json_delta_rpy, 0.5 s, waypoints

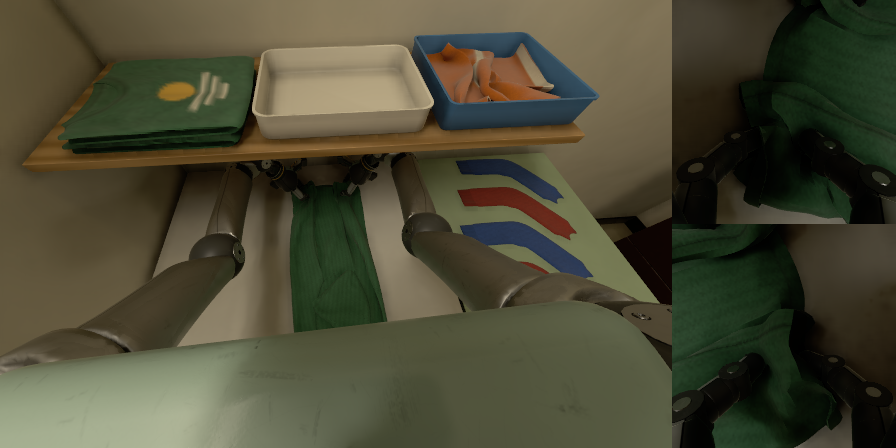R 691 -101 771, 14 47 -87, 97 -24 2, 25, tips 0 -25 145, 23 102 129, 0 18 146, -23 103 129. L 689 49 770, 15 -46 -88, -96 -26 -3, 21, tips 0 21 145, 23 -102 129, 0 -18 147, -23 -102 130. Base. Head -6 59. Camera 121 -7 1458, 51 -6 -86, -11 -99 0

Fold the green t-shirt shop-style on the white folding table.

{"right": {"position": {"x": -5.2, "y": 1.0, "z": -4.5}, "rotation": {"roll": -0.6, "pitch": -2.6, "yaw": -0.1}, "grip": 0.15, "thumb": {"thumb_x": 0.0, "thumb_y": -1.6, "thumb_z": 0.2}, "index": {"index_x": 0.0, "index_y": -0.1, "index_z": 0.1}, "middle": {"middle_x": 0.0, "middle_y": -8.1, "middle_z": 0.1}, "ring": {"ring_x": 0.0, "ring_y": -0.4, "ring_z": 0.5}}, "left": {"position": {"x": -6.4, "y": -1.9, "z": -3.4}, "rotation": {"roll": 0.7, "pitch": -2.6, "yaw": -0.1}, "grip": 0.00, "thumb": {"thumb_x": 0.0, "thumb_y": -6.6, "thumb_z": 0.8}, "index": {"index_x": 0.0, "index_y": -0.2, "index_z": 0.1}, "middle": {"middle_x": 0.0, "middle_y": 9.3, "middle_z": 0.3}, "ring": {"ring_x": 0.0, "ring_y": -1.3, "ring_z": -0.8}}}
